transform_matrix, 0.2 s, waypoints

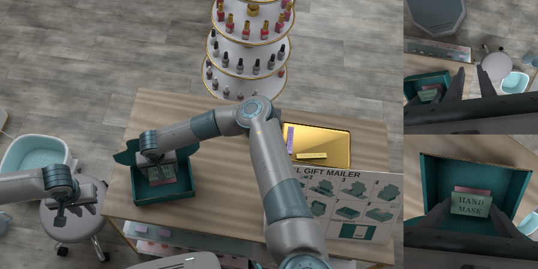R 579 20 64, 7 -1 -100, 3 100 -1, 94. L 432 257 215, 0 0 -100, 5 100 0, 30. Base. Camera 34 -37 1339, 46 -8 -88, -20 -98 -1
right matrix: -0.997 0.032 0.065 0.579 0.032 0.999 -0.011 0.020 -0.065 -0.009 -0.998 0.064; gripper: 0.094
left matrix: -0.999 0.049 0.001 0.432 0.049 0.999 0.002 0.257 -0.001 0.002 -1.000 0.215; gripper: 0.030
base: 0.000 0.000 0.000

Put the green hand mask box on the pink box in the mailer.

right matrix: -0.997 0.032 0.073 0.580 0.032 0.999 -0.012 0.019 -0.073 -0.009 -0.997 0.032; gripper: 0.109
left matrix: -0.999 0.049 0.001 0.432 0.049 0.999 0.002 0.256 -0.001 0.002 -1.000 0.215
